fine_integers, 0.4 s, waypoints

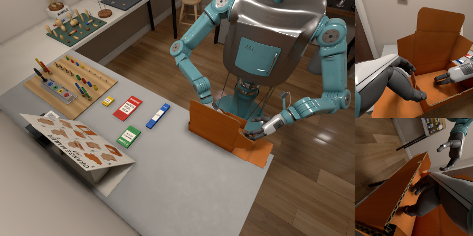R 528 -35 19, 42 4 -91, 0 100 4, 45, tips 15 17 124, 21 77 125, 4 77 125. L 501 130 116, 0 -71 -70, -100 0 0, 67, tips 15 -6 124, 21 -88 126, 4 -88 125. Base. Camera 1018 117 853, -44 -33 -83, -54 84 -5
52758,-3527,1895,186,27072,566,4493,1511,1677,12431,2112,7674,12529,419,7666,12508,50066,13049,11566,17584,-17571,7340,6664,1519,-634,12434,2128,-8805,12564,386,-8792,12515,0,0,0

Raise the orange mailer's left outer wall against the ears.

52602,-3608,938,241,27209,704,4358,2309,1805,12510,2121,7650,12570,440,7590,12507,45203,21465,10052,17171,-16271,8604,7426,1527,-218,12419,2124,-9142,12546,391,-9158,12502,7,1,0
